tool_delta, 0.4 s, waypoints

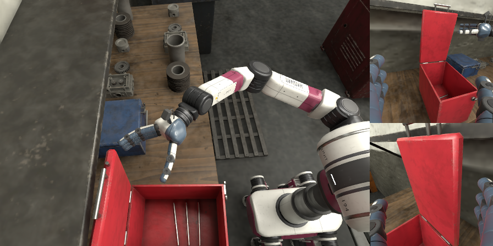R -132 572 215, -64 9 -76, -77 -4 64, 126, tips 0 -75 145, 23 74 147, 0 74 147, -23 74 147. L 230 599 -114, -93 7 36, 36 0 93, 126, tips 0 76 145, 23 -74 147, 0 -74 147, -23 -74 147. Camera 2014, -3 87 50, 100 4 0

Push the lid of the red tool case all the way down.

R504518561500500500500t500500500i500500500m500500500r500500500 L500499501500500500500
